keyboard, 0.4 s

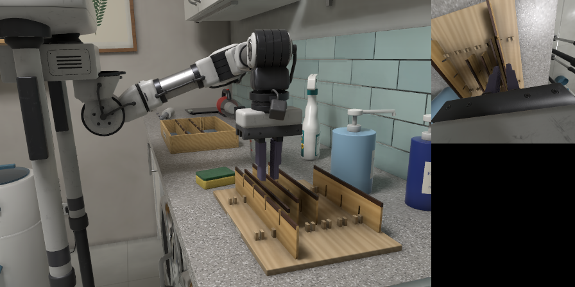R 91 216 625, -1 100 1, -97 -1 -24, 14. Base. Camera 1248, -1 24 97, 100 3 0

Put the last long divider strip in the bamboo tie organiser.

> d13 f6 s62
